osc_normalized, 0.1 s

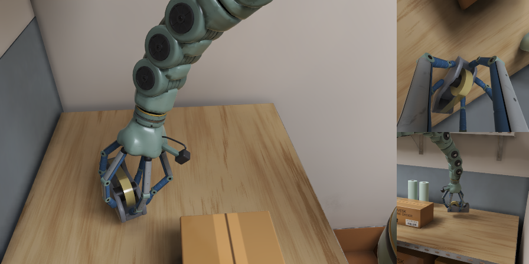R 634 -200 74, 30 13 -94, 95 3 31, 72, tips 0 -38 190, 32 -11 191, 19 26 191, -34 46 191, -55 -18 191. Camera 526 297 637, -7 -78 -62, -100 8 0

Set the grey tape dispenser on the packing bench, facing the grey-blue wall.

[-0.049, -0.079, 0.001, -0.004, 0.012, -0.119, 0.37, 0.000, 0.000, 0.000, 0.000, 0.000, 0.000, 0.000, 0.000, 0.000, 0.000, 0.000, 0.000, 0.000, 0.000, 0.000]
